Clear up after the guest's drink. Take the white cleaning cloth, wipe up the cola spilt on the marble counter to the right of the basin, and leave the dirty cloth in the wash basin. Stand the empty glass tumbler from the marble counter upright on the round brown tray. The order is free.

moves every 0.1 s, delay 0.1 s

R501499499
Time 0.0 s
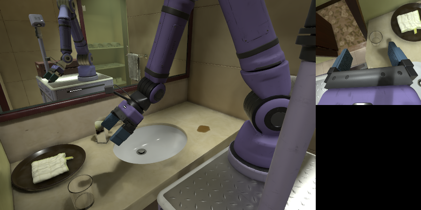C522 R462577370432562461451500587094e537451380

R497501500500502500500
R490504503500505499500
R481508506500509497500
R473513508500513495500
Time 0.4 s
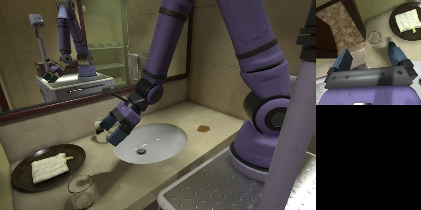C522 R459579371431563465455501589094e535452380

R467516510500516495500
R464517511500518494500
R464517511500518494500
R464517511500518495476
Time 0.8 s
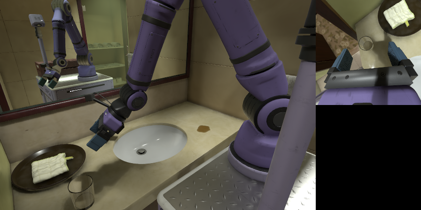C522 R444586376430569481478505598094e525457378

R465517511501518495500e472519473
R465517511501518494500e472521465
R464517511500519494500e472524462
R463517512500519494500e472527464
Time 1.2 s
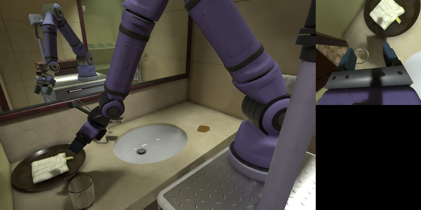C522 R428594381434575500505505600070e512466368

R462518513501518494500e471531469
R461520514501518495500e470533478
R459522516501518495500e469536491
R458524518500517495500e468538506
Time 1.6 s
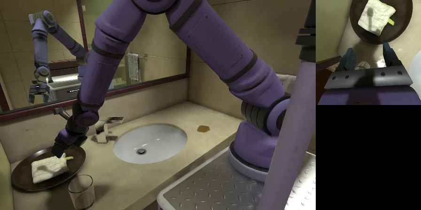C522 R411603387443581516533503595070e500478357

R459526521500514496500e468538520
R460528522500510497500e470539530
R463527523501508498500e473540533
R466526522501506499500e477540530
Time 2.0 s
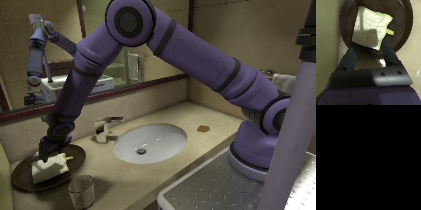C522 R393615396453584526550501587070e486495365

R472522518500504500500e482535523
R482515512500502500500e488525515
R490507506500501500500e494514508
R496502503
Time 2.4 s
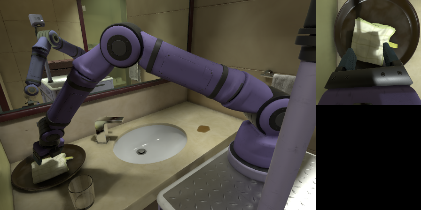C522 R382624403456585529555500584070e478509375

hold
R501499500
hold
hold
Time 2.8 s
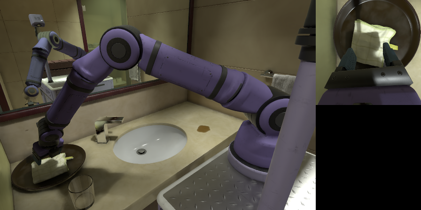C522 R381625404456585529555500584070e478511376

hold
hold
hold
R502497499
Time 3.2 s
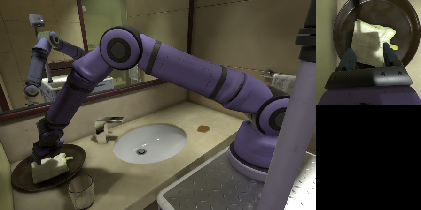C522 R381625404456585529555500584070e478511376

hold
hold
R501499500
R498505502
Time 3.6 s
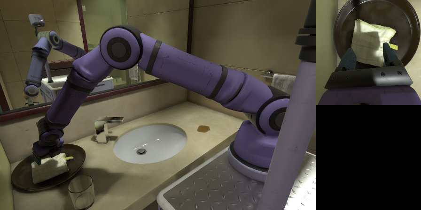C522 R381624403456585529555500584070e478511376

R494512505
R491519507
R491522508
R494522505
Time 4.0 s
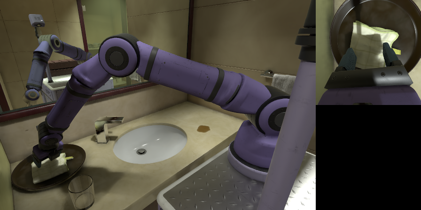C522 R378631406456585529555500584070e476516378

R498518502
R500513500
R501511500
R501505499
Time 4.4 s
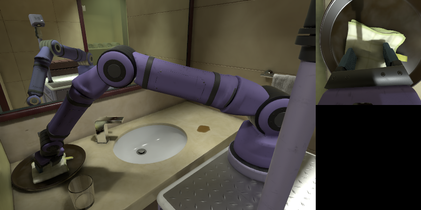C522 R377639407456585529555500584070e473525379

hold
hold
hold
R501500499500500500495
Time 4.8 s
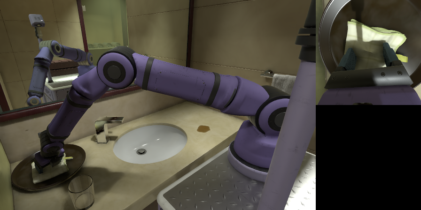C522 R377639407456585529555500584070e473525379

hold
R501501500500500500495
hold
R502500500500500500495
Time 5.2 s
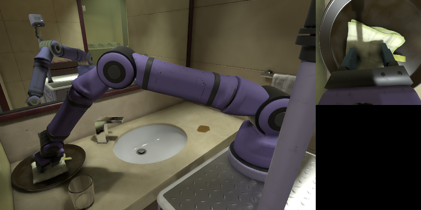C522 R376639407455585529555500584060e473525379

hold
R502501500500500500495
hold
R501500499500500500495
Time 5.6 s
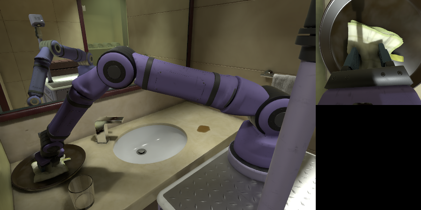C522 R376639407455585529555500584050e473525379

hold
R502501500500500500495
R502501500
R502500500501500500495
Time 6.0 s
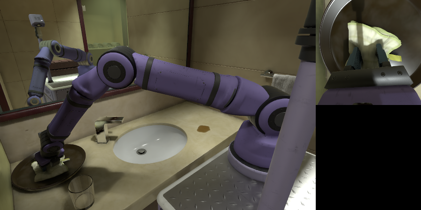C522 R376639407455585529555501584040e473525379

hold
R501501499500500499495
hold
R502500500500500500495
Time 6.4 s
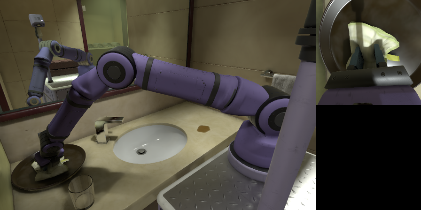C522 R376639407456585529555500583030e473525379

hold
R501501500500500500495
hold
R502500500500500500495
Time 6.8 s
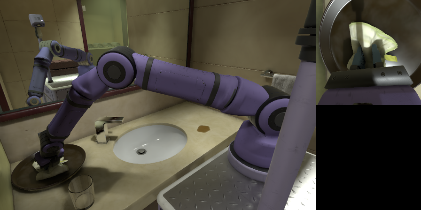C522 R376639407455585529555500583021e473525379

hold
R501501499500500500495
hold
R502501500500500500496
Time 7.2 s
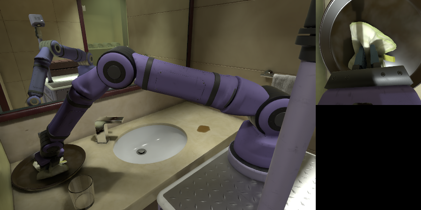C522 R376639407455585529555500583013e473525379

hold
R502500499
R504496499
R506490498500499500497
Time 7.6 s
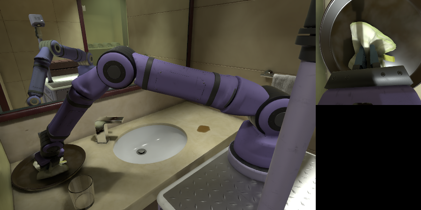C522 R377639407455585529555500583012e473525379

R509479497500499500497
R511469496500500500497
R512466496500500500497
R511469497500500500497e511473495
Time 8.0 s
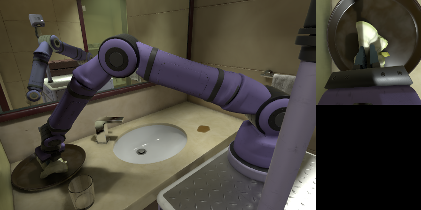C522 R380630405455585529555500584011e476517378

R509476497500500500497
R506484497500500500497
R504491499500500500497
R502497499500500500497
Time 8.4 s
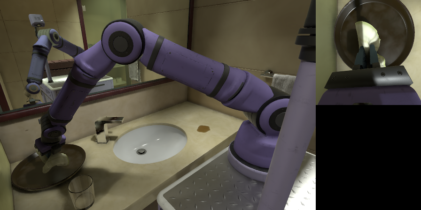C522 R383621404455585529555500584011e480507376

R501498500500500500497
R501498500500500500497
R501498500500500500497
R501499499500500500497
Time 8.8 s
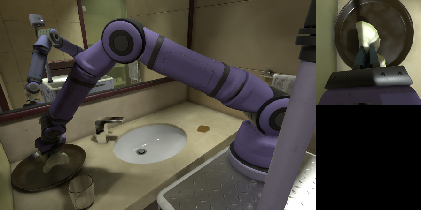C522 R384621404455585529555500584011e480507376

R501499500500500500497
R501498500500500500497
R501498500500500500497
R501498499500500500497
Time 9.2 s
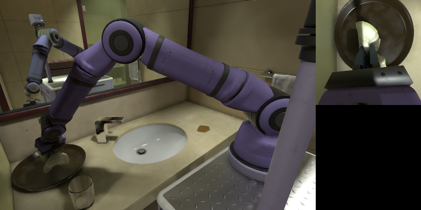C522 R383621404456585529555500584011e480507376

R501499500500500500497
R501499500500500500497
R501499500500500500497
R501498499500500501497
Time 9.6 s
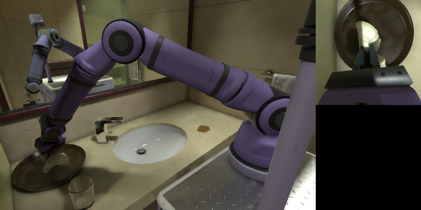C522 R383621404456585529555500584011e480507376

R501498500500500501497
R501498499500500500497
R501499500500500500497
R501499499500500500497
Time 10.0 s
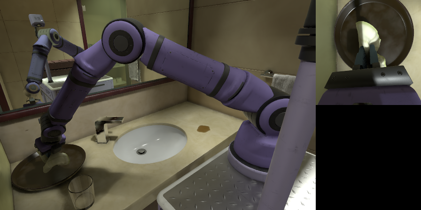C522 R383621404456585529555500583011e480507376

hold
R501498500500500500497
R501498500500500500497
R501498500500500500497
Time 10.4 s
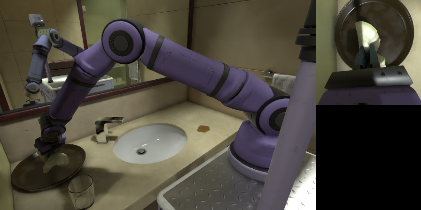C522 R383621404456585529555500583011e480507376

hold
R501499500500499500497
R501499499500499500497
R502499500500500501497
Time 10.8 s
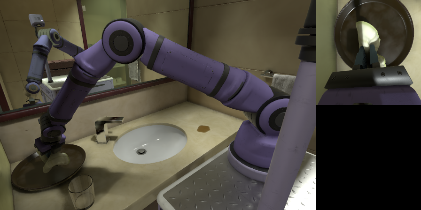C522 R383621404456585529555500584011e480507376

R502498500500500501497
R501498500500500500500
R500498499500500500497
R501499499500500500497
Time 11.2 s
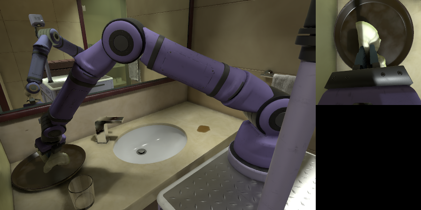C522 R383621404455585529555500584011e480507376

R501499499500500500497
hold
R501498500500500500497
R502498500500500500497
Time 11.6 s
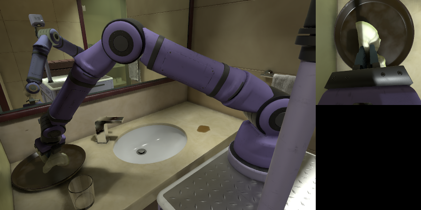C522 R383621404456585529555500584011e480507376

hold
hold
R501498500500500500497
hold
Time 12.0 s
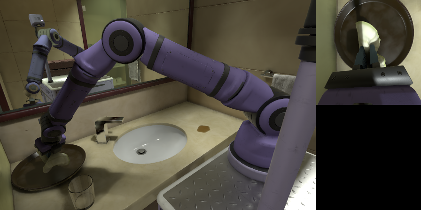C522 R384621404456585529555500584011e480507376

hold
hold
hold
hold
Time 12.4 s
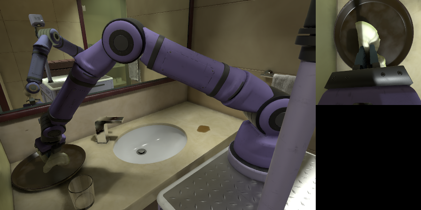C522 R384621404456585529555500584011e480507376

hold
hold
hold
hold
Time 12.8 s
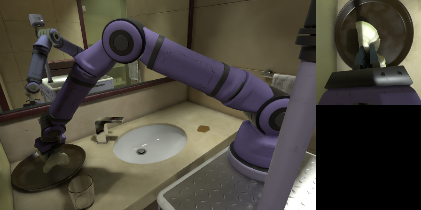C522 R384621404456585529555500584011e480507376

R510497503500501500500
R520494506500502500500
R533491510500503500500
R544490514499505500497
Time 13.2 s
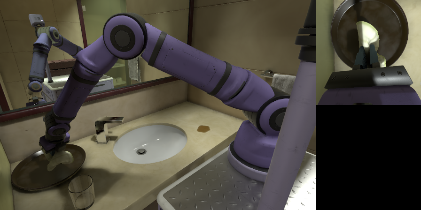C522 R389619406456585530556500583011e481504375

R551488517499506500497
R554487517500506499497
R554487517500506499497
R554488518499506499497
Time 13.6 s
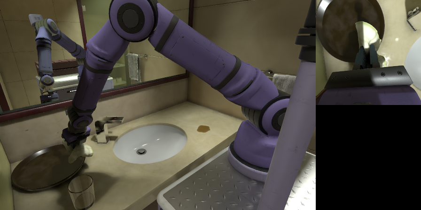C522 R411615413459585533563500578011e488492369

R553490519499506499497
R554491520500507499497
R553493520500507499497
R554495521499507500497
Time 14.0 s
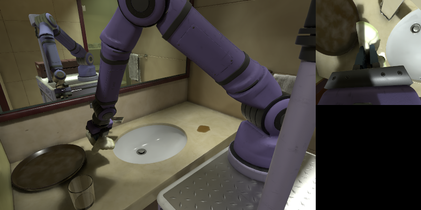C522 R434611422463586536570500572011e495483363

R553497522499507500500e507492499
R552498522500507499497e506493503
R552500524500507499500e503496505
R552502524499508499500
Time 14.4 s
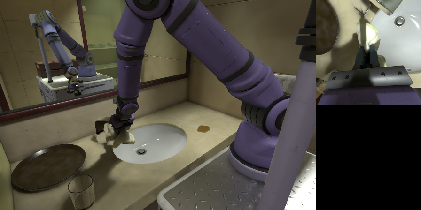C522 R457610431467586538576501564011e498479362

R552503525499508499500
R552504525500507499500
R551505524500507499500
R551504525499508500497
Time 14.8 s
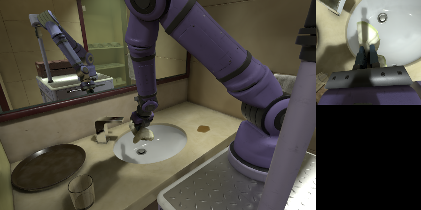C522 R479612442472587540583501556011e498480366

R552504525499508500500
R552504525499508499500
R551505525499508499500
R552505525500507499500
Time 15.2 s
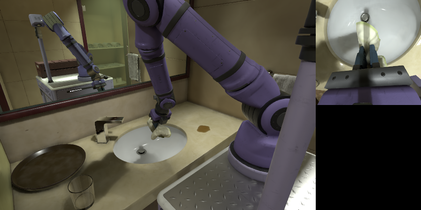C522 R501614453477588542588501547011e496482377

R551504524500507499500
R551504524499508499500
R552504525499508500500
R552505524499508500500
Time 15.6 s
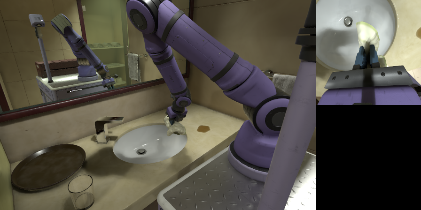C522 R523616463482588543593501538011e495486393

R552505524500508499500e505515544
R550505524500507499500e507517544
R548509524499507499500e508520547
R544514523499506499500
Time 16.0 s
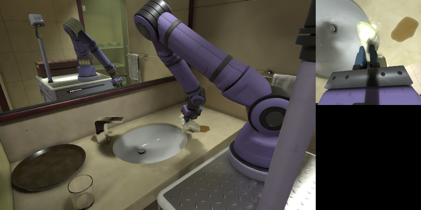C522 R545619474487589544596500528011e498492413

R536522520500504500500
R528529517
R519531512500502500500
R510527507
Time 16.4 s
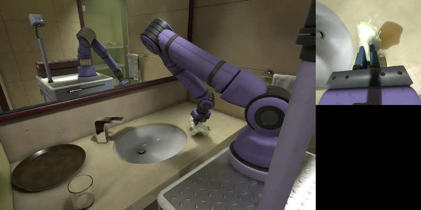C522 R560630483489589544597500524011e501506433

R504521502500500500500
R501515500500500500497
R501508499
hold
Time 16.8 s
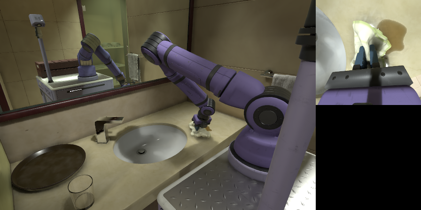C522 R561639484489589543597500524011e500517440

hold
hold
hold
hold
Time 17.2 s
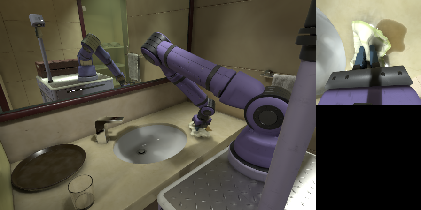C522 R562639484489589544597500524011e500518440

R506501505
R513502510e506508512
R519501514
R521500516
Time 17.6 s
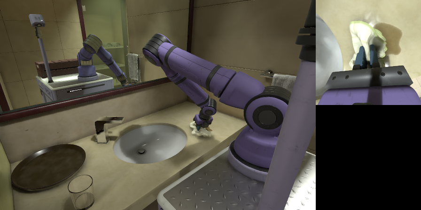C522 R565639487489589544597500524011e502519443

R522500518
R522501517
R522500517
R522500518e515507517
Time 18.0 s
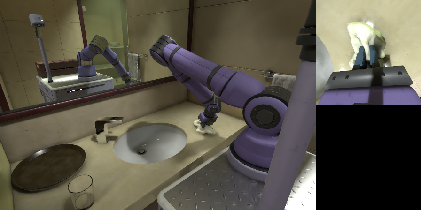C522 R574639494489589543597500524011e509521451

R522500518e514508516
R521500517
R519500518
R516500519
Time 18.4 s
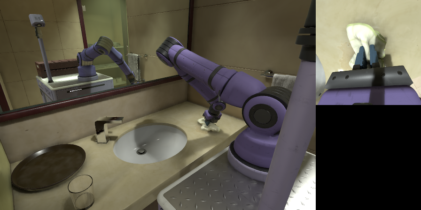C522 R583639502489589543597500524011e516523458

R505500518
R493500514
R483500503e488501491
R478500492
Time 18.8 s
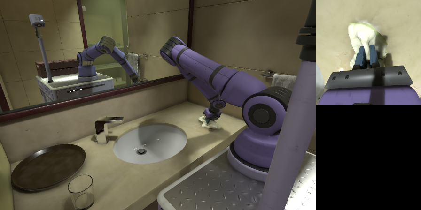C522 R583639509489589543597500524011e520522461

R477500485
R478500482
R478500482
R478500481e481498482
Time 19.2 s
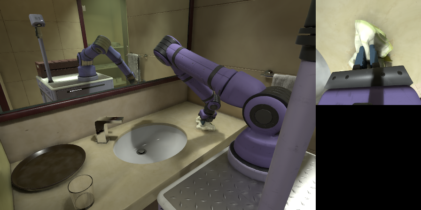C522 R574639503489589544597500524011e513521455

R478500481
R478500481
R478499482
R478499481
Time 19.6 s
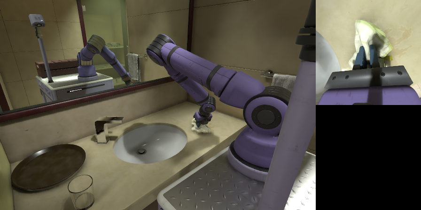C522 R565639496490589544597500524011e505520447

R478499480
R478495481e483494476
R479483484e488481473
R478471486501500500500e496466470
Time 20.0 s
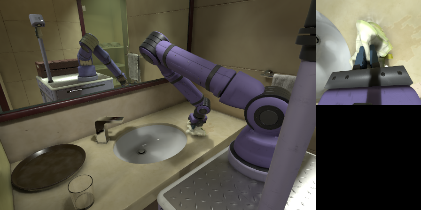C522 R555638488489589544597500524011e499517438

R474466488501498500500e500458467
R467468488500494500500e501460465
R462479489500490500500e499472469
R462490490500487500500e495486475
